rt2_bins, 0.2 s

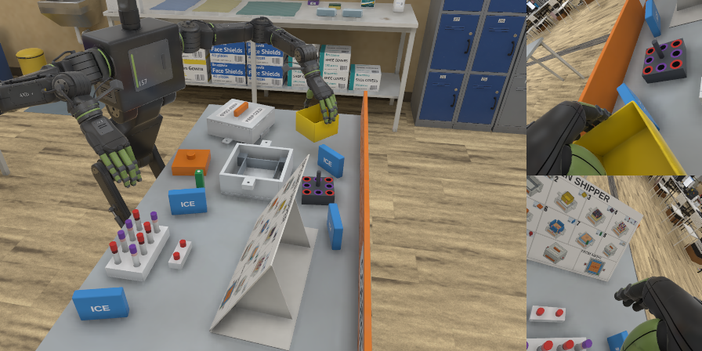R 467 -391 297, 0 1 -100, 100 0 0, 96, tips 15 -12 123, 21 106 124, 4 106 125, -13 107 122, -28 104 102. L 528 386 164, -1 -1 -100, -95 31 0, 96, tips 15 17 121, 21 -112 121, 4 -110 124, -13 -110 120, -28 -102 103. Base. Camera 1288 -823 865, -53 63 -57, 77 64 -1

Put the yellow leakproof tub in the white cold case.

0 128 128 128 128 128 128 0 128 128 128 128 128 128 128 128 128 128 128 128 128 128 128 122 90 134 127 127 102 0 128 128 128 128 128 128 128 128 128 128 128 128 128 128 128 128 128 128
